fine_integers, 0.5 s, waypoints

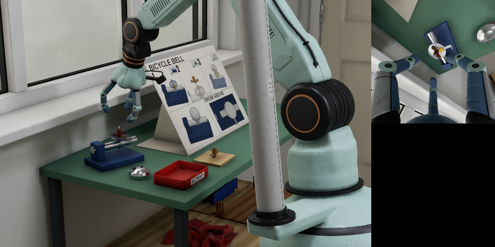R 586 97 157, 34 5 -94, -52 84 -14, 64, tips 0 -40 147, 34 20 147, -35 20 147. Camera -856 997 612, 76 -59 -28, -62 -79 -1
58566,9727,15747,-7890,26796,-630,6362,0,-3975,14659,3442,2001,14685,-3454,1992,14663

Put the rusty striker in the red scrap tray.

59315,9866,13936,-8276,28630,-255,3329,0,-2330,14564,1886,1070,14497,-1964,1073,14474
